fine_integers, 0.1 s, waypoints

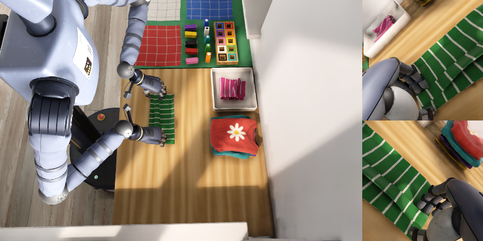R 306 -131 779, 0 0 -100, 99 12 0, 32, tips 15 24 124, 21 71 125, 4 70 125, -13 71 122, -27 73 109. L 307 73 778, 1 0 -100, -99 12 -1, 32, tips 15 -23 124, 21 -71 125, 4 -70 126, -13 -71 121, -28 -73 109. Base. Camera 403 -534 1985, 2 37 -93, 100 -3 1
30644,-13121,77875,20788,23552,-51,3194,1525,2360,12443,2123,7068,12493,415,7040,12513,-1269,7107,12208,-2740,7263,10886,30694,7344,77821,-20791,23477,-66,3208,1491,-2333,12417,2070,-7068,12506,407,-7015,12551,-1253,-7119,12136,-2758,-7307,10911,0,0,0

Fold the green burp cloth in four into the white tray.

30313,-13112,78293,20722,23595,131,3212,1513,2284,12444,2117,7103,12579,419,7043,12509,-1266,7111,12205,-2774,7168,10904,30436,7369,78261,-20743,23497,-84,3209,1487,-2344,12417,2080,-7064,12478,446,-7099,12498,-1250,-7124,12133,-2751,-7313,10908,-3,-1,-3
